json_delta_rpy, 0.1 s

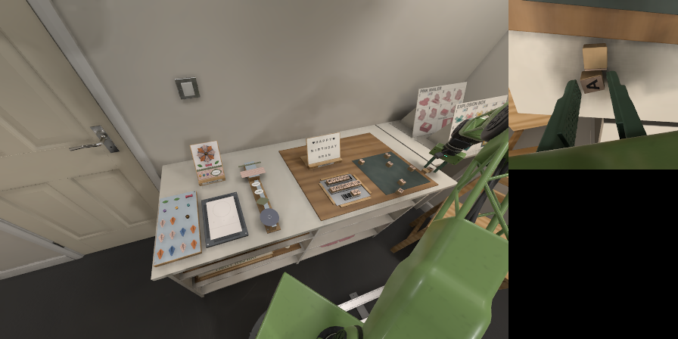R 1053 -249 14, 0 0 -100, 38 92 0, 33. Base. Camera 8 236 687, 59 36 -73, 52 -85 0

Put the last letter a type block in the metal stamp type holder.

{"arm": {"position": {"x": -0.1, "y": -0.2, "z": -1.2}, "grip": 0.00}}
